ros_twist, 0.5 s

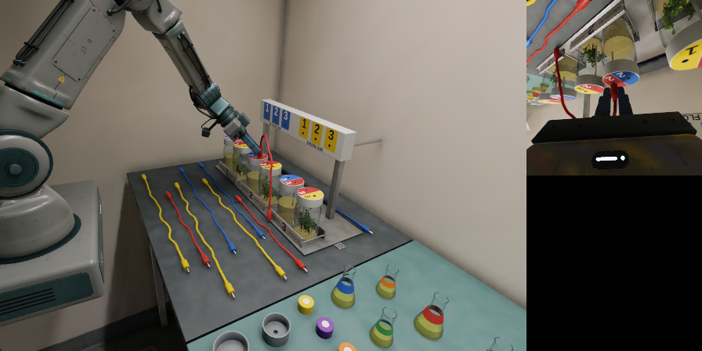R 628 177 171, 62 -33 -71, 46 89 -2, 12. Base. Camera 231 -598 495, 44 79 -43, 89 -46 6

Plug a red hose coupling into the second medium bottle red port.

twist: {linear: {x: 0.004, y: 0.000, z: -0.036}, angular: {x: 0.04, y: 0.09, z: -0.01}}
gripper: {position: 0.000}
cmd_vel: {linear: {x: 0.000, y: 0.000}, angular: {z: 0.000}}
